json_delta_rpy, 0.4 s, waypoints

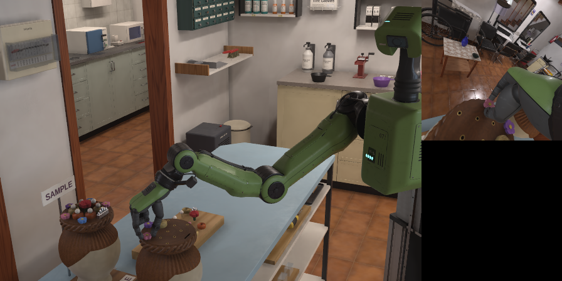R 728 -148 1065, 5 0 -100, 100 1 5, 8, tips 15 30 124, 15 61 126, 6 45 63, -10 43 56. Base. Camera 979 1012 1734, -33 -88 -33, -93 36 -3

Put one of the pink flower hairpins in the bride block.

{"arm": {"position": {"x": 1.9, "y": -0.7, "z": -2.1}, "rotation": {"roll": -0.1, "pitch": 0.4, "yaw": 0.0}, "grip": 0.00, "thumb": {"thumb_x": 2.7, "thumb_y": 26.8, "thumb_z": -10.2}, "index": {"index_x": 6.0, "index_y": -28.6, "index_z": -12.8}, "middle": {"middle_x": 0.3, "middle_y": -0.5, "middle_z": 0.2}, "ring": {"ring_x": 0.0, "ring_y": 0.1, "ring_z": 0.0}}}
